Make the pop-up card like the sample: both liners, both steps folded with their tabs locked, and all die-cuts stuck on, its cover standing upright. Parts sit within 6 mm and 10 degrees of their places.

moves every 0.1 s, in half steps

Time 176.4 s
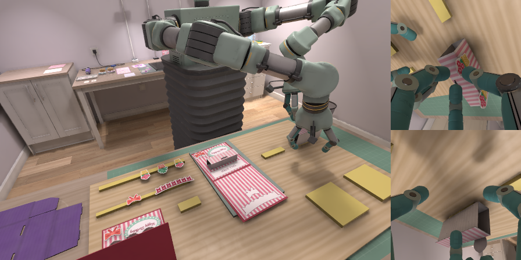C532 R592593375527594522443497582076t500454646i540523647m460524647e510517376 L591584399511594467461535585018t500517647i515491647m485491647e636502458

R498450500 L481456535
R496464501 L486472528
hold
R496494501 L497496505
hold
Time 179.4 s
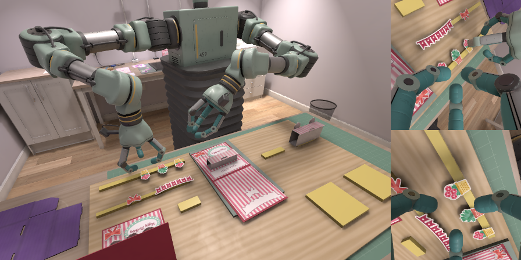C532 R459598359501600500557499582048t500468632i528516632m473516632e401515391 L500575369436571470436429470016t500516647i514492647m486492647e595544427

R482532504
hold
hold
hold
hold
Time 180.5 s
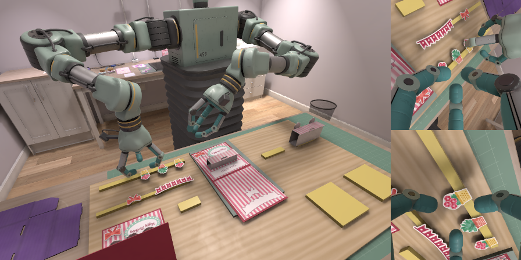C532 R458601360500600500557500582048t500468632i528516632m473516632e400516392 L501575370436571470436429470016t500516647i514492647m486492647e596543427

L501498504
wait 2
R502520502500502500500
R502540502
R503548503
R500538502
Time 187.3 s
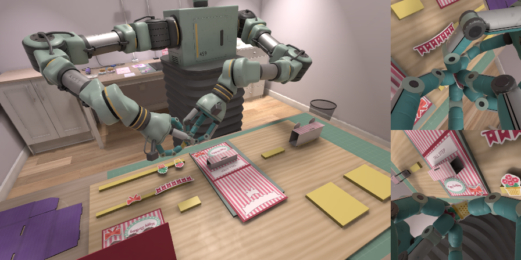C532 R493584366564571530432535564031t500477632i521512632m481511632e403518389 L496581367437571467436429470002t500510645i507495645m492495645e591547426

Rt500498500i501501500m499501500
Rt500497500i503502500m497502500
Rt500495500i504502499m496502500
Rt500493500i506503500m493504500
Ri504502500m493504501
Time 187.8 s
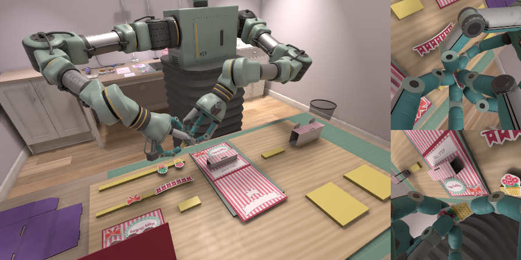C532 R493584366564571530432535564040t500471632i525514632m477513632e403518389 L496581367437571467436429471002t500510645i506496645m492496645e590547426

Ri502502500
R494488499
R482476494m499501500
R471462488t500500501
R466458485
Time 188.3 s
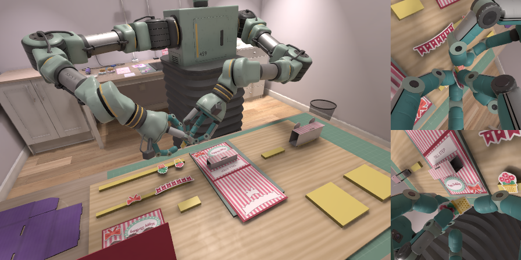C532 R490581365564571530432535564047t500468632i527516632m472516632e401518391 L496581367437571467436429470002t500510645i507496645m492496645e590547426

R473464488
R484478493
hold
hold
R501498504
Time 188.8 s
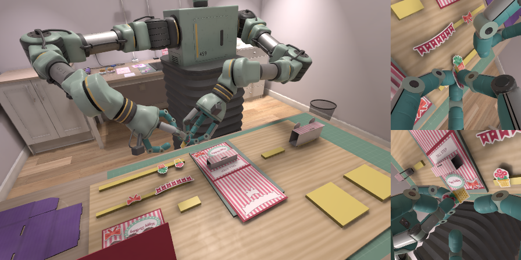C532 R487577363564571530432535564047t500468633i527516632m472516632e399517392 L496581367437571467436429470002t500510645i507496645m492496645e591547426

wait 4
R501498504
hold
hold
R515498484497500507500t500497505i508504510m493505510 L510498508498514490500
R532502460497500515500t500488513i512507514m488507514 L522500514493530479500
R557504425496502528500t500487512 L539504520490550463500
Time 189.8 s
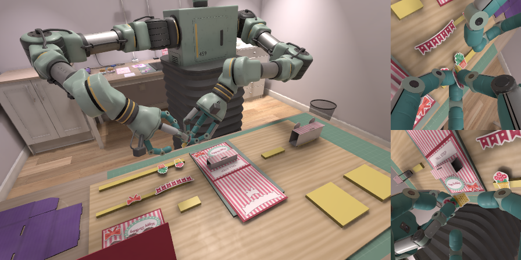C532 R488578360562573529431533564062t500464639i535520642m465520642e402516390 L497581368439573470430432476002t500510645i507496645m492496645e591544426

R576510403494502538500i505503505 L550508523487566452500
R596518398494504546500t500494503 L558508528483576444500
R610526415492504553500t500498500 L558508530483582442500
R618538469492504555500 L557508532482584440500
R623548525490504554500 L557508534484584440500
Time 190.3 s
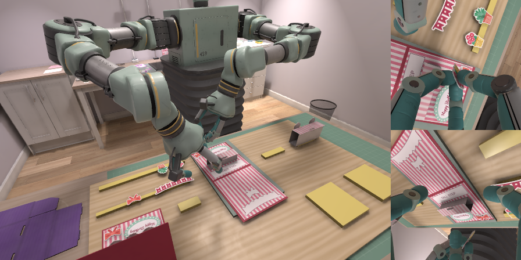C532 R508583341534590526424509565076t500453647i540523647m460523646e436510370 L510585373461591488411466529002t500510645i507496645m492496645e590524421

R616556570491504549500 L555508535484584440500i499503499m501502500
R607556584491504543500e654490481 L555510535482582440500
R587546575493504534500e637496491 L555512535483580442500
R564534557496502526500e608504498 L552514531484576446500
R534518533497502515500 L541520526488558458500
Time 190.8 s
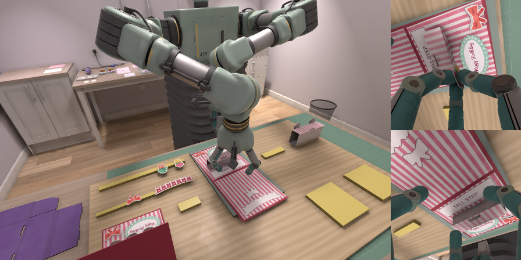C532 R529595355504598521426489567076t500454647i540523647m460523646e466508365 L523588380498599488440508580002t500511645i507497645m492496645e583508420

L524524515494536473500
R501498506 L510520508497516486500
hold
hold
hold
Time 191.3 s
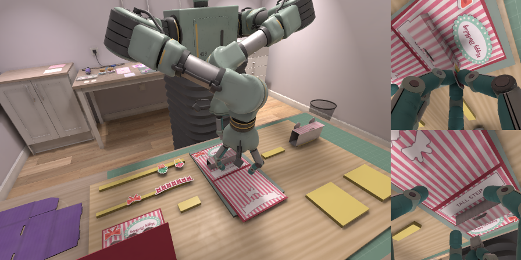C532 R531596356502598521427487567076t500454647i540523647m460523646e469508365 L526592382508598484456518588002t500511645i507497645m492496645e580505419

hold
hold
R499518504 L501512504
R497538507500500502500 L502528502t500497499i498501499m501502499
R495546513 L504540499e501544496
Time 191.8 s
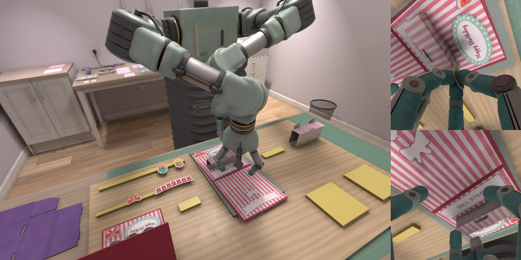C532 R531599357501598521427487567076t500454647i540523647m460523646e470510365 L527594382508598484456517588002t500511645i507496645m492496645e580507419

R495534515 L505538497e499540496
R497516513 L507526494
L508510490
L506500492493500497500
L503498497486500493500
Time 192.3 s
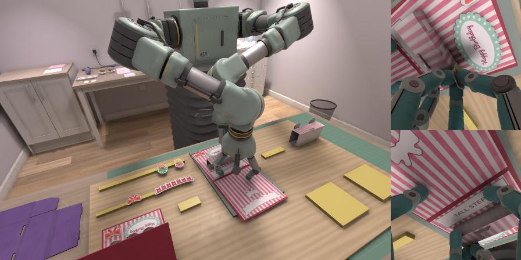C532 R530604358501598521427486567076t500454647i540523647m460523646e470513365 L528599379508598484456518588002t500510645i507496645m492496645e580512419

L502500500481500490500t500498499i497502498m503501498
L500500500479500490500
L502498500482500492500
L502496500486500493500
hold
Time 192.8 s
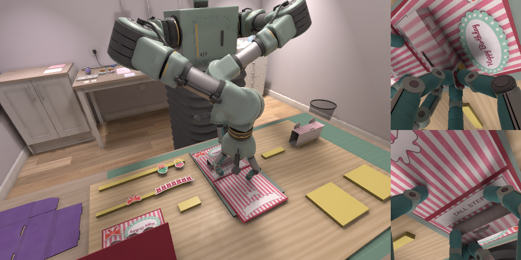C532 R530604358501598521427486567076t500454647i540523647m460522646e470513365 L528600378514595471457532584002t500510645i507496645m493496645e577510418

Rm500501500
R499498504
hold
Rm499502501
Rm499503501 Li497502499
R500498502 Lt500499500i500500499m500500499
R502498500 Lt500503501i504498501m496498501
R503498497m499504500 Lt500506501i508496502m493496502
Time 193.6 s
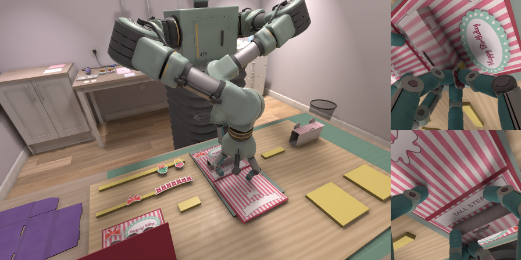C532 R530604358501598521427486567076t500454647i540523647m460523647e470513365 L528600378515594470458534584006t500513646i508495645m491495645e577509418

R505498495 Lt500506501i508496502m493496502
R505498495 L501498504
R505496495m500499500 L499496504t500501500i502498500m498499500
R505492497m500498500 L499482506
R503486497 L499464506
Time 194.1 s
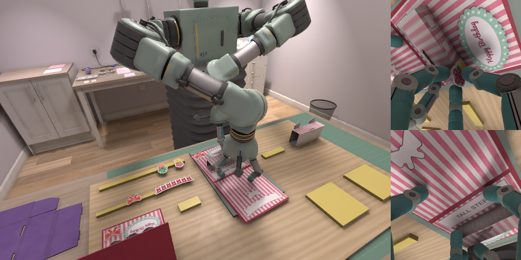C532 R531604356501598521427486567077t500454647i540523647m460524647e471514365 L528598378515594470458534584018t500517647i515491647m485491646e577509418

R502472500 L497450513
R502458502 L493444522
R502448502 L485448532
R500448502 L482456537
R500464502 L486472530
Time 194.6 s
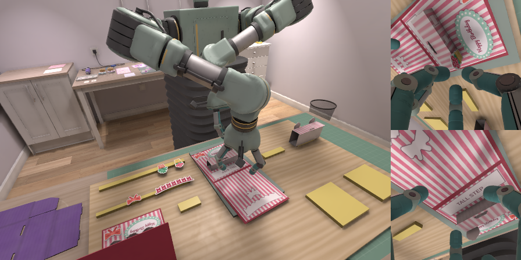C532 R531595356501598521427486567077t500454647i540523647m460523647e470509365 L526588384515594470458534584018t500517647i515491646m485491646e577500419

hold
hold
hold
hold
R482488502498512500500t500504498i496498498m504498498 L498476500t500499500i499501500
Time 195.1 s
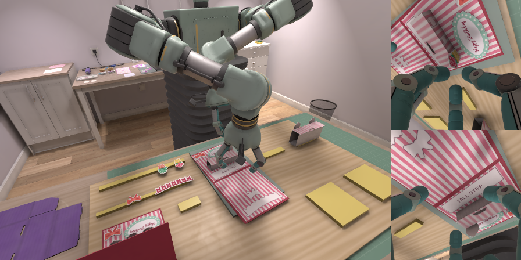C532 R532594356501598521427486567076t500454646i540523646m460523647e470507365 L525587385515594470458534584018t500517647i515491646m485491646e576499420

R459480501497528503500t500510493i490494489m510494489 L496456499501494506500t500496498i495503498m505503498
R417476496493558506500t500512488i489493486m510494488 L492450494508470525500t500499500i500501500m499500500
R387478497490580509500t500510492i497498499m503498499 L490464490515444548500i500500501m500500501
R364484498488598511500t500508497i493496499m508496498 L488478484521426563500
R363490509489604513500t500498500i498499496m503498495 L486486483522420569500e587594513
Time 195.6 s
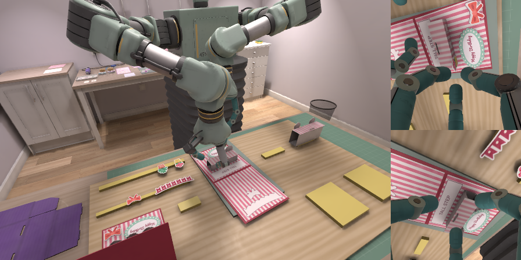C532 R510590355505599513471489595047t500469636i527516638m472516638e450503367 L522580382496598481426510567016t500516646i514492647m486492647e585502421

R372500531489608513500t500497499i499500494m501499494e368510532 L485486481522420571500
R384512559489608513500t500498498i501501496m498501496 L484488483522420571500
R400526584489606513500t500501497i501501499 L484488483522420571500
R417534593488598511500t500504500i494496497m506497498e419550533 L482490486522420571500
R445544574492572508500t500499502i501500500m501500500 L482488486522420569500
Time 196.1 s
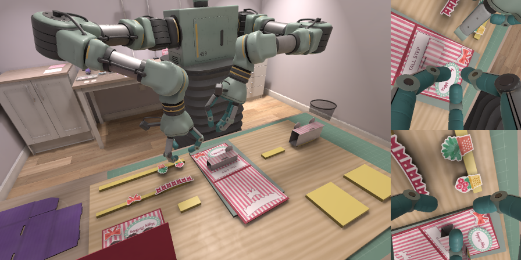C532 R487595369502600501547498588044t500468634i525514631m475515632e423507375 L517577378455588483411456509016t500516647i514492647m486492647e601524426

R471548544495540505500t500500499i501500500 L483490488521424567500
R489534517i503502501m497501500 L485488489519436555500
R497516507500504502500m498501500 L490494492514450544500
L495494497508470525500
hold
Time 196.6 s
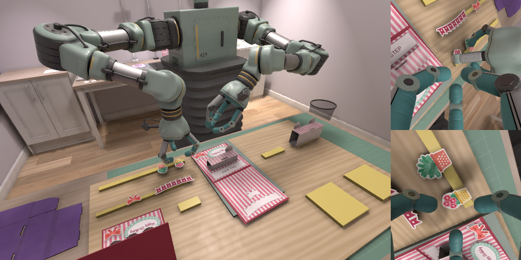C532 R485601372500600500557500582048t500468633i528516632m472516632e420513376 L514575375437571471435430470016t500516647i514492647m486492647e607544433

hold
hold
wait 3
R502496502
hold
hold
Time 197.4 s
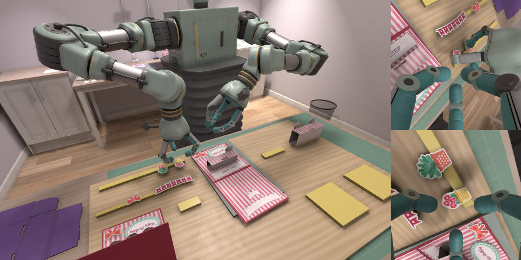C532 R485601372500600500557500582048t500468633i528516632m472516632e421513376 L514575375437571470435430470016t500516647i514492647m486492647e607544434

R500520502
R500540500
R500550502
R500538502
R500522502
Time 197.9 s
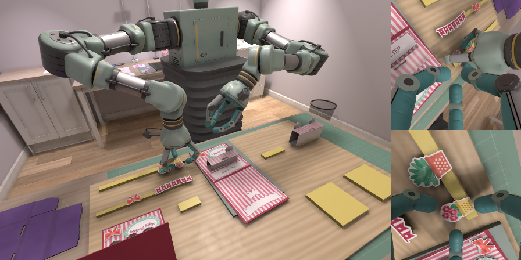C532 R485609372500600500557500582048t500468633i528516632m472516632e422517375 L514575375437571470435430470016t500516647i514492647m486492647e607544434

hold
hold
hold
Rt500504500i497498500m504498500
Rt500512500i490494500m510494500
Ri490494500m510494500
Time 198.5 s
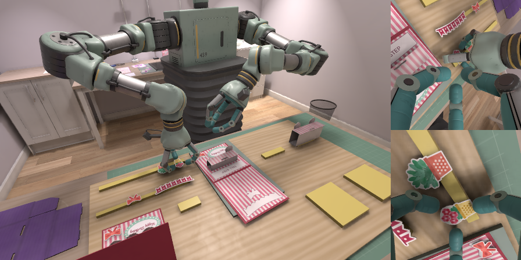C532 R485610372500600500557500582039t500473633i524514632m476514633e423518375 L514575375437571470435430470016t500516647i514492647m486492647e607544434

Rt500512499i495498500m510494500
R502498502498500498500t500507500i502501500m510494500
Rt500499498i497498498m501499498
R502500502t500500497i495497498m502497497 L500498502
R502500502500500500500t500501498i494497498m503497497
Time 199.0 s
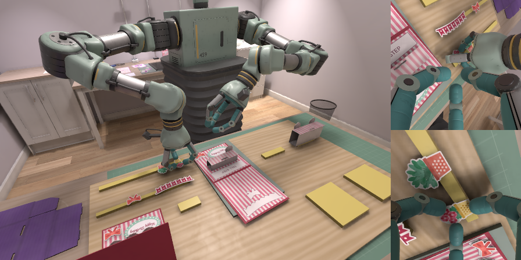C532 R485610372500600500557500582030t500478633i523512633m481511633e422518375 L514575375437571470435430470016t500516647i514492647m486492647e607544434

hold
R500498502
R500496502
R500490502
R500478502
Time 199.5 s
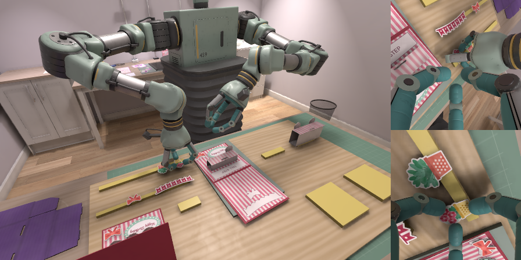C532 R485609372500600500558500582030t500478633i522513633m481510633e422518375 L514575375437571470435430470016t500516647i514492647m486492647e607544434

R505454503500498498500
R509434504499490494500e487464507
R522430505493460479500
R530440504485426460500
R538456506482402447500
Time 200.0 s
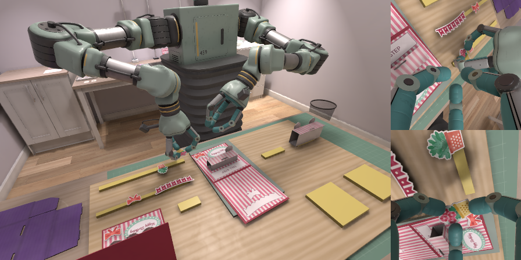C532 R489597372516599497532498595030t500478633i522513634m481510633e416512379 L514575375436571470435430470016t500516647i514492647m486492647e607544434

R542460503480396441500
R543462500481402445500
R541466499482412449500
R539468499483418453500
R537470500484422456500
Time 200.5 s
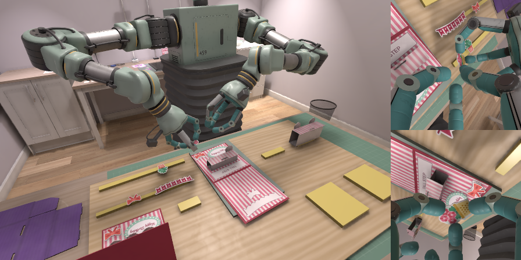C532 R499589371552585509464512593030t500478633i522513634m481510633e405515387 L514575375437571470435430470016t500516647i514492647m486492647e607544434

R535472500484424456500
R533474501485430460500
R529476502488438464500
R523480503490454474500
R513486505494472483500
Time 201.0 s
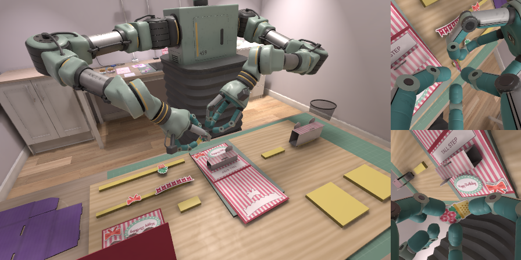C532 R505584371564571529433534566030t500478633i522513634m481510633e408519385 L514575375437571470435430470016t500516647i514492647m486492647e607544434

R507492505
hold
hold
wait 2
L491506498498498500500
L484514493
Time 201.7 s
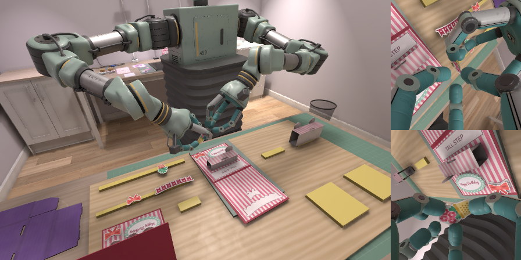C532 R506584371565570530432536564030t500478633i522513634m481510633e408519384 L513575375437571470435430470016t500516647i514492647m486492647e607544434

L477520491
L477520491
L480520492
L484518493
L489510498
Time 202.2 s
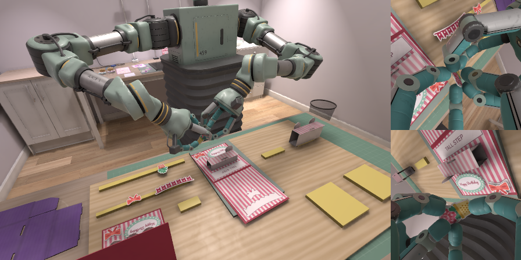C532 R506584371565570530432536564030t500478633i522513634m481510633e408519384 L509581373437571469436430470016t500516647i514492647m486492647e602547432

hold
L498498502500498500500
hold
hold
Lt500496500i496503499m504503499
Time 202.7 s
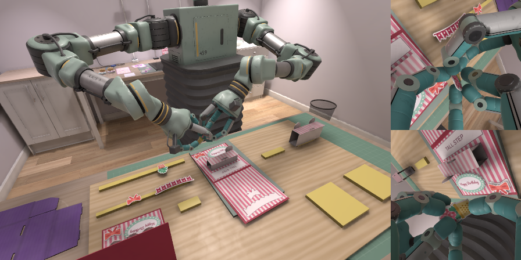C532 R506584372565570530432536564030t500478633i522513634m481510633e408519384 L508581372437571469436430469016t500516647i513492647m486492647e602547432

Lt500495500
Lt500499500m503502499
R501498504 Lt500497498i494504497m506504497
Li494504497
Lt500497498i494504497m506504497
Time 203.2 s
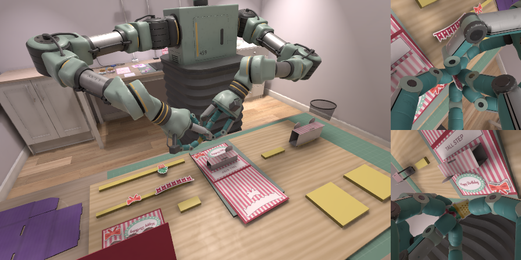C532 R506584371565570530432536564030t500478633i522513634m481510633e408519384 L508581372437571469436430469006t500511645i509494646m491494646e602548432

hold
Lt500499500
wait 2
Rt500501499i497498498m502499499
Rt500497499i500500498m498502499
Rt500492501i504503499m493505500
Rt500491500i506504500m492506500 Lt500499500
